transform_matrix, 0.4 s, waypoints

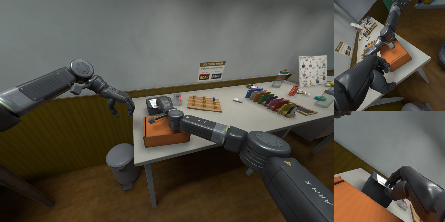R 763 43 82, 70 24 -67, 63 22 74, 3, tips 15 37 124, 21 55 125, 4 56 125, -13 53 122, -27 53 109. L 597 197 139, 1 -2 -100, -15 99 -2, 36, tips 15 -21 125, 21 -72 125, 4 -72 125, -12 -73 122, -28 -75 110. Base. Camera 183 1 445, 82 -1 -57, -1 -100 0
right matrix: -0.329 0.630 0.703 0.763 0.944 0.221 0.244 0.043 -0.002 0.744 -0.668 0.082; gripper: 0.003; thumb: 0.015 0.037 0.124; index: 0.021 0.055 0.125; middle: 0.004 0.056 0.125; ring: -0.013 0.053 0.122; little: -0.027 0.053 0.109
left matrix: -0.989 -0.146 0.007 0.597 -0.146 0.989 -0.019 0.197 -0.004 -0.020 -1.000 0.139; gripper: 0.036; thumb: 0.015 -0.021 0.125; index: 0.021 -0.072 0.125; middle: 0.004 -0.072 0.125; ring: -0.012 -0.073 0.122; little: -0.028 -0.075 0.110
base: 0.000 0.000 0.000

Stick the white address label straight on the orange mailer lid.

right matrix: -0.329 0.634 0.700 0.763 0.944 0.220 0.245 0.042 0.001 0.742 -0.671 0.080; gripper: 0.000; thumb: 0.017 0.053 0.118; index: 0.020 0.045 0.121; middle: 0.004 0.051 0.123; ring: -0.012 0.048 0.120; little: -0.027 0.052 0.109
left thumb: 0.015 -0.022 0.125; index: 0.021 -0.073 0.125; middle: 0.004 -0.072 0.126; little: -0.028 -0.074 0.110
